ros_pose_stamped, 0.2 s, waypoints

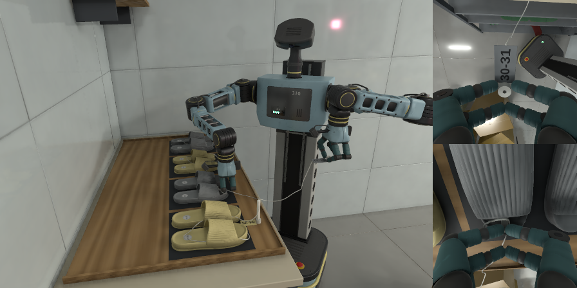R 500 -100 25, -2 3 -100, -83 -56 0, 0, tips 19 -8 109, 19 8 109, -19 6 108, -19 -6 108. L 398 245 181, -2 -3 -100, -77 -64 3, 17, tips 19 16 109, 19 -17 109, -19 -6 107, -19 6 107. Base. Camera 1342 364 599, -80 -48 -37, -51 86 -3
right_pose: {position: {x: 0.4997, y: -0.0996, z: 0.0250}, orientation: {x: -0.883, y: 0.469, z: 0.016, w: 0.008}}
right_gripper: {position: 0.0003}
right_thumb: {thumb_x: 0.0186, thumb_y: -0.0082, thumb_z: 0.1090}
right_index: {index_x: 0.0186, index_y: 0.0084, index_z: 0.1092}
right_middle: {middle_x: -0.0186, middle_y: 0.0064, middle_z: 0.1080}
right_ring: {ring_x: -0.0186, ring_y: -0.0064, ring_z: 0.1080}
left_pose: {position: {x: 0.3978, y: 0.2446, z: 0.1805}, orientation: {x: 0.905, y: -0.424, z: -0.004, w: 0.017}}
left_gripper: {position: 0.0166}
left_thumb: {thumb_x: 0.0186, thumb_y: 0.0160, thumb_z: 0.1093}
left_index: {index_x: 0.0186, index_y: -0.0167, index_z: 0.1090}
left_middle: {middle_x: -0.0186, middle_y: -0.0061, middle_z: 0.1073}
left_ring: {ring_x: -0.0186, ring_y: 0.0061, ring_z: 0.1074}
base: {forward: 0.0000, left: 0.0000, turn_left: 0.000}

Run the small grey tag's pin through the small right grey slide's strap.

right_pose: {position: {x: 0.4996, y: -0.0998, z: 0.0245}, orientation: {x: -0.883, y: 0.469, z: 0.017, w: 0.008}}
right_gripper: {position: 0.0094}
right_thumb: {thumb_x: 0.0186, thumb_y: -0.0147, thumb_z: 0.1090}
right_index: {index_x: 0.0186, index_y: 0.0139, index_z: 0.1091}
right_middle: {middle_x: -0.0186, middle_y: 0.0140, middle_z: 0.1090}
right_ring: {ring_x: -0.0186, ring_y: -0.0140, ring_z: 0.1090}
left_pose: {position: {x: 0.3980, y: 0.2445, z: 0.1805}, orientation: {x: 0.906, y: -0.424, z: -0.004, w: 0.017}}
left_gripper: {position: 0.0017}
left_thumb: {thumb_x: 0.0186, thumb_y: 0.0115, thumb_z: 0.1061}
left_index: {index_x: 0.0186, index_y: -0.0090, index_z: 0.1041}
left_middle: {middle_x: -0.0186, middle_y: -0.0028, middle_z: 0.1048}
left_ring: {ring_x: -0.0186, ring_y: 0.0029, ring_z: 0.1049}
